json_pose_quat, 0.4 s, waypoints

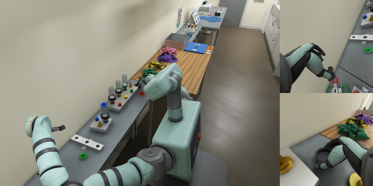R 575 -719 818, 62 17 -77, 27 -96 0, 56, tips 13 4 105, 18 71 105, 3 73 105. L 575 294 1076, 0 0 -100, -90 44 0, 29, tips 13 -11 91, 13 -68 92, 5 -36 62. Base. Camera -52 687 1764, 33 -76 -56, -91 -40 2
{"right": {"position": [0.575, -0.719, 0.818], "rotation": [0.045, -0.932, -0.126, -0.338], "gripper": 0.056, "thumb": [0.013, 0.004, 0.105], "index": [0.018, 0.071, 0.105], "middle": [0.003, 0.073, 0.105]}, "left": {"position": [0.575, 0.294, 1.076], "rotation": [0.001, -0.530, 0.848, 0.001], "gripper": 0.029, "thumb": [0.013, -0.011, 0.091], "index": [0.013, -0.068, 0.092], "middle": [0.005, -0.036, 0.062]}, "base": [0.000, 0.000, 0.000]}

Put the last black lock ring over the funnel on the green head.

{"right": {"position": [0.575, -0.718, 0.826], "rotation": [0.047, -0.931, -0.128, -0.340], "gripper": 0.038, "thumb": [0.013, 0.019, 0.104], "index": [0.017, 0.063, 0.104], "middle": [0.003, 0.067, 0.104]}, "left": {"position": [0.575, 0.294, 1.077], "thumb": [0.013, -0.010, 0.091]}}
